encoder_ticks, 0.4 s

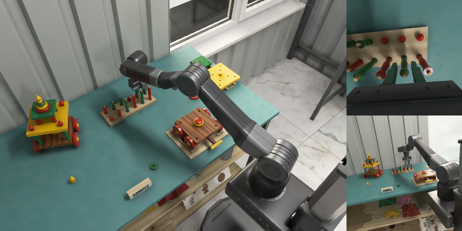R joints -13 70 29 0 80 16, 793 98 81, 0 0 -100, -6 -100 0, 33. Torso joints 446. Base. Camera -104 663 1131, 49 -43 -76, -66 -75 0
1903,2849,2383,2046,2959,2233,33,446,0,0,2048

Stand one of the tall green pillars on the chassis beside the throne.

1904,2860,2393,2045,2937,2232,33,446,0,0,2048
